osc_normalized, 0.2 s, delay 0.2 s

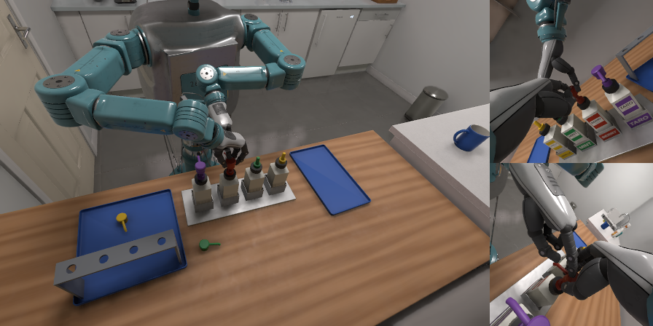R 498 -122 199, 1 2 -100, 11 99 2, 15, tips 12 30 123, 23 56 124, 7 64 124. L 432 -103 188, 36 -6 -93, -92 10 -37, 0, tips 32 -78 95, 28 -116 119, 5 -40 64. Base. Camera 869 -388 710, -50 44 -75, 57 81 10

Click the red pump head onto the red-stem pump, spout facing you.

[0.000, 0.000, 0.012, 0.000, 0.000, 0.000, 1.00, 0.000, 0.000, 0.000, 0.000, 0.000, 0.000, 0.000, 0.000, 0.000, 0.000, 0.000, 0.088, 0.000, 0.000, 0.000, 1.00, 0.000, 0.000, 0.000, -0.003, 0.018, 0.004, 0.000, 0.000, 0.000, 0.000, 0.000, 0.000]
